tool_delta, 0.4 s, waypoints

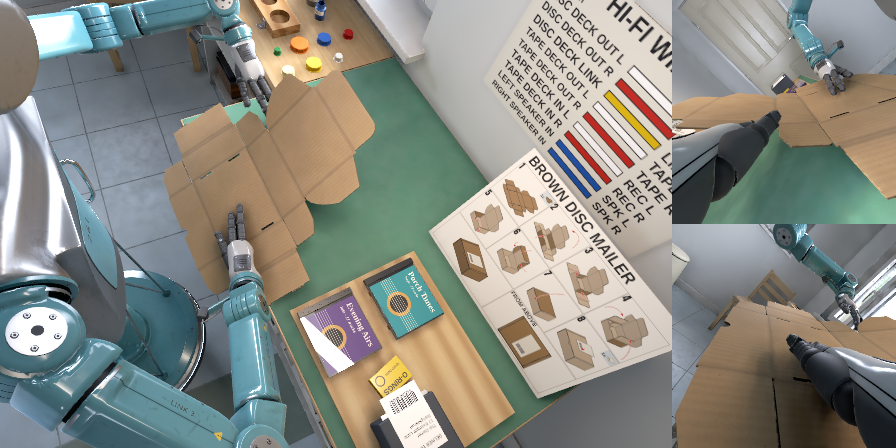R -87 925 349, -4 95 32, -13 -32 94, 36, tips 56 104 74, 28 147 92, 8 163 87. L -81 814 715, 16 96 -24, -53 29 80, 28, tips 55 -104 74, 24 -140 101, 5 -154 101. Base. Camera 1660, 13 89 44, 99 -14 0

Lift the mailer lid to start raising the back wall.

R498495509508501502483t500500500i498492510m493481523 L585505474495503512502t500500500i505494493m500501501 B500500500
